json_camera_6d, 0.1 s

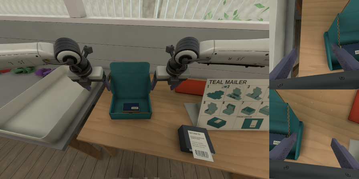R 155 -10 507, 0 41 91, 100 -1 0, 99. L -199 -6 505, -1 41 91, 100 -1 1, 100. Base. Head 0 46. Camera 1348, 0 -70 -72
{"right": {"position": [0.155, -0.010, 0.507], "rotation": [-0.008, -0.914, 0.405, 1.000, -0.007, 0.003], "gripper": 0.099}, "left": {"position": [-0.199, -0.006, 0.505], "rotation": [-0.010, -0.913, 0.409, 1.000, -0.006, 0.011], "gripper": 0.100}, "base": [0.000, 0.000, 0.000], "head": [-0.001, 0.802]}

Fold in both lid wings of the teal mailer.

{"right": {"position": [0.126, -0.011, 0.509], "rotation": [-0.008, -0.913, 0.408, 1.000, -0.006, 0.008], "gripper": 0.100}, "left": {"position": [-0.170, -0.008, 0.508], "rotation": [-0.009, -0.912, 0.411, 1.000, -0.007, 0.006], "gripper": 0.100}, "base": [0.000, 0.000, 0.000], "head": [-0.003, 0.802]}
